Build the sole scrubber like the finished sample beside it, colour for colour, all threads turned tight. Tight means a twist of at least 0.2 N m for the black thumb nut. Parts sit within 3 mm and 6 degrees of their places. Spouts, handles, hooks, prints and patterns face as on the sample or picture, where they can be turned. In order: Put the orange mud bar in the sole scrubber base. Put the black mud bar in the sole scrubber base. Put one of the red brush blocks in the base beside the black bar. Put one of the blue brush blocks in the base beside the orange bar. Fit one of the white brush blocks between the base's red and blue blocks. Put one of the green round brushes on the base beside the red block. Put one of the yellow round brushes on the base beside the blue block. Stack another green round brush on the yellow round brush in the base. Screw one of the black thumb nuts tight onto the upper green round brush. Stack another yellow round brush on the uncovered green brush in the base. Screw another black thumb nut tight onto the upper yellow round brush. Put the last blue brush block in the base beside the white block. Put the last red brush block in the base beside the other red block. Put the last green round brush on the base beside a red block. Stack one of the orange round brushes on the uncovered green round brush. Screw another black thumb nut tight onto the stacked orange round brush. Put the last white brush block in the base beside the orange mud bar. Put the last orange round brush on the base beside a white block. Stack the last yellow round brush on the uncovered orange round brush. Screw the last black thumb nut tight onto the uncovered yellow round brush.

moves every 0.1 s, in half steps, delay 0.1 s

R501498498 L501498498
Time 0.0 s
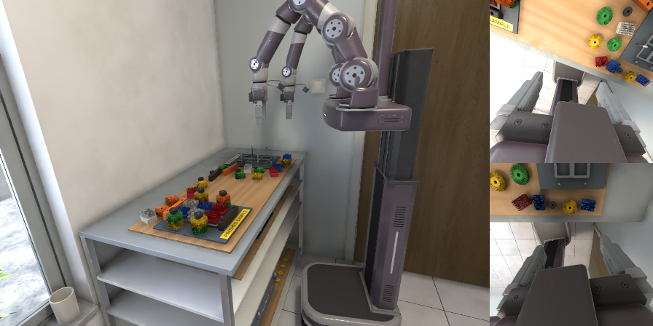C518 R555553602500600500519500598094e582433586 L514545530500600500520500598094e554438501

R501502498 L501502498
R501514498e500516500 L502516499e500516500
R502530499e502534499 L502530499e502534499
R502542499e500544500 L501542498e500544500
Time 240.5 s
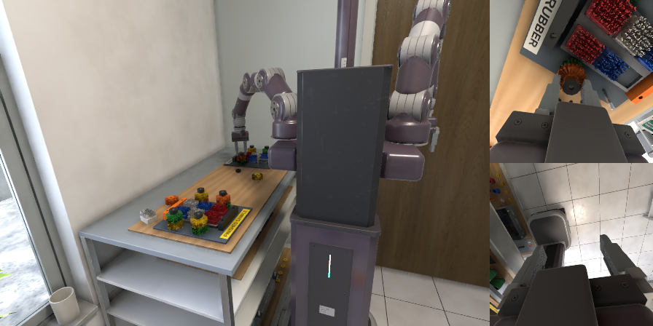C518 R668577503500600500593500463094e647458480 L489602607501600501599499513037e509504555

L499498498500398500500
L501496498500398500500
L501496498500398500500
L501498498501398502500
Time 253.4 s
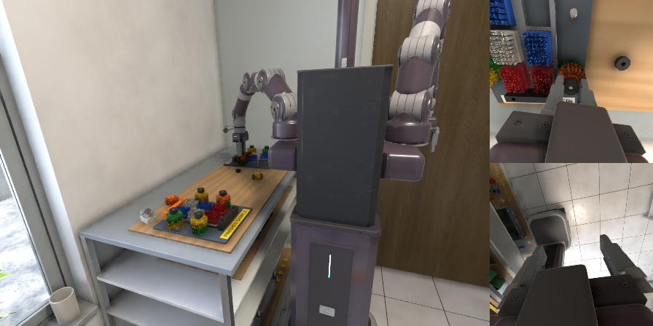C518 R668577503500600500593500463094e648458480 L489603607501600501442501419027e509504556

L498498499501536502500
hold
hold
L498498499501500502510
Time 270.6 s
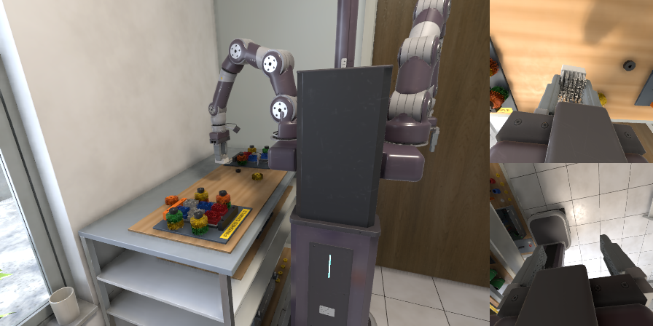C518 R668577503500600500593500463094e648457480 L470588548500600499549501587038e501475522

L567498583502494499500
L567498583502496499500
L567498583502496499500
L566498581502494499500
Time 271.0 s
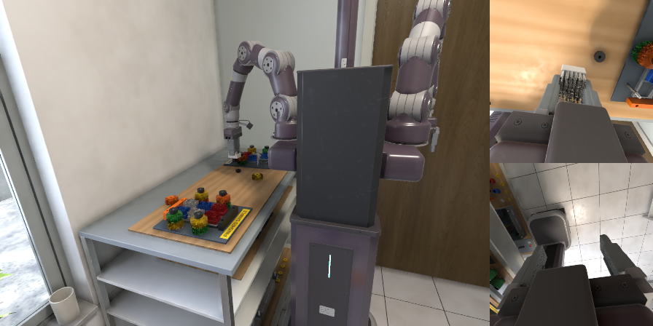C518 R668577503500600500593500463094e648457480 L483588565499600499546501589038e507476530

L567498583504494499500
L567500583503494497500
L565500584501494498500
L565500584502496499500
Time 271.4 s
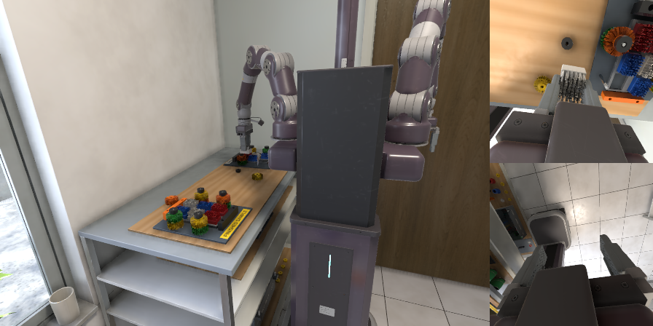C518 R668577503500600500593500463094e648457480 L497588583500600500542500591038e515480540

L566506581502496499500
L565516579502494499500
L560534575502494499500
L551550565504496499500
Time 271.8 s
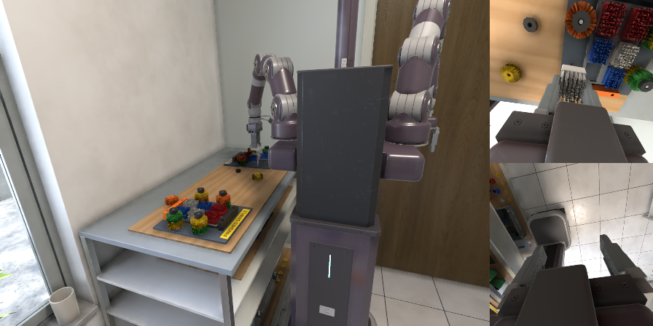C518 R668577503500600500593500463094e648457480 L512590601500600499539501592038e523487550

L534556542504498499500
L518550520
L508530506
L502508499
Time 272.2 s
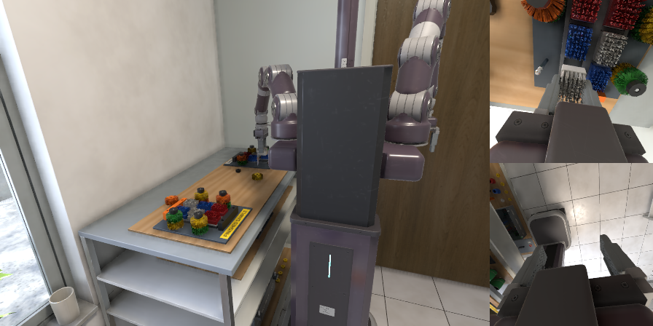C518 R668577503500600500593500463094e648457480 L519602611500600500537500593038e526500558

hold
L499498498
hold
hold
hold
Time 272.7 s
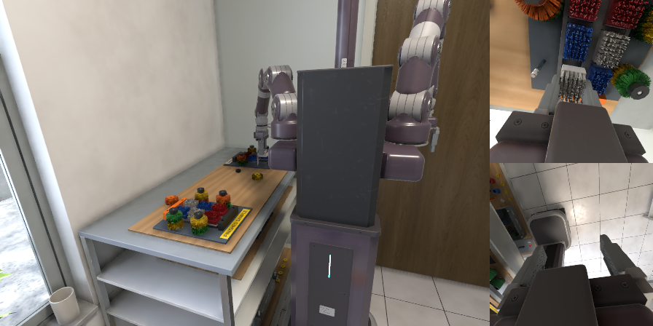C518 R668577503500600500593500463094e648457480 L520603611500600501537499593038e526501559

L499498496
hold
hold
hold
L501518498
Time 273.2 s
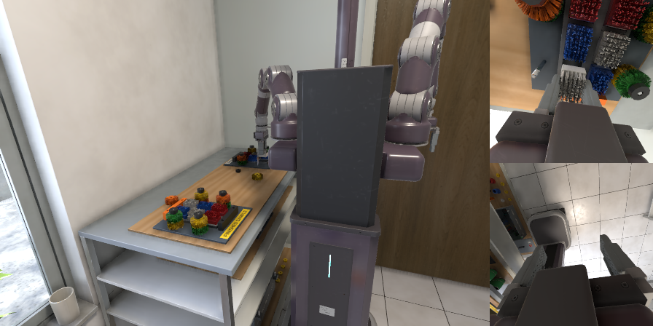C518 R668577503500600500593500463094e648457480 L519603611500600501537499593038e526501558

L501538496
L501532498
L501516498
L501510498
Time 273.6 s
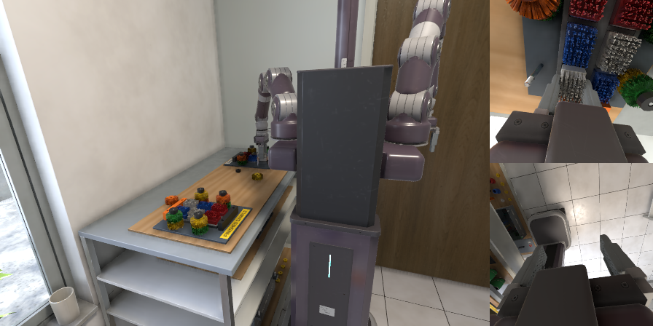C518 R668577503500600500593500463094e648457480 L520610611500600501537499593038e526505560

L501510496
L499512498
L499518498
L499526498
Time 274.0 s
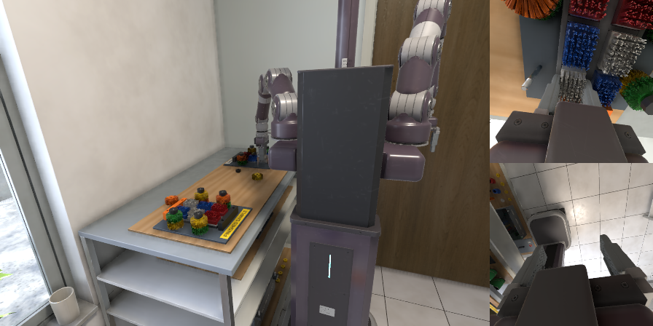C518 R668577502500600500593500463094e648457480 L520612611500600501537499593038e526507560

L499532498
L499528498
hold
L499516498
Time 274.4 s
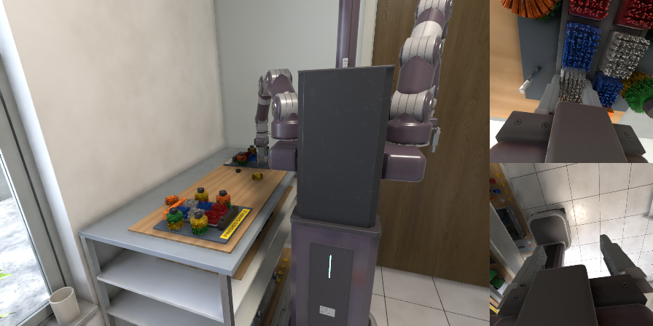C518 R668577502500600501593500463094e648457480 L520613611501600501537499593038e526509561

L499506498
L499504498
L499502498
hold
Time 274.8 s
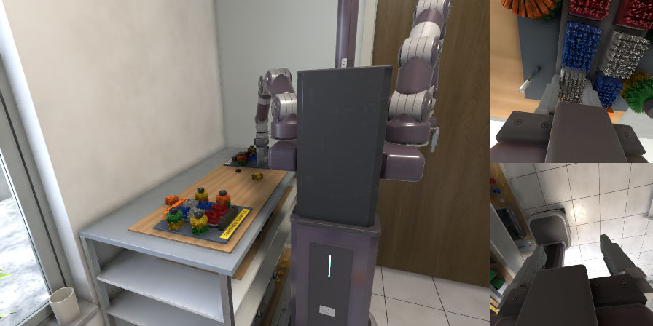C518 R668577503500600500593500463094e648458480 L520613611501600501537499593038e526508561

hold
hold
L499500498500500500510
L499500498500500500505
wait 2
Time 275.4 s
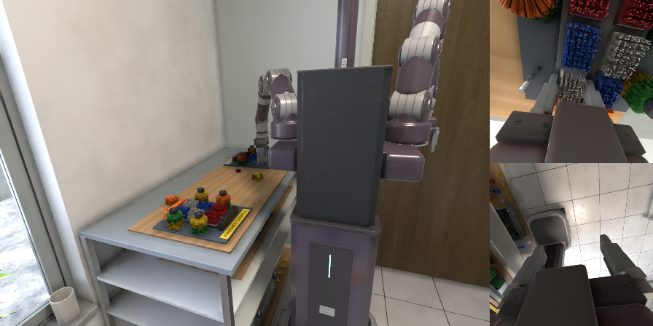C518 R668577503500600500593500463094e648458480 L520613611501600501537499593043e526508561

hold
hold
hold
L499466498
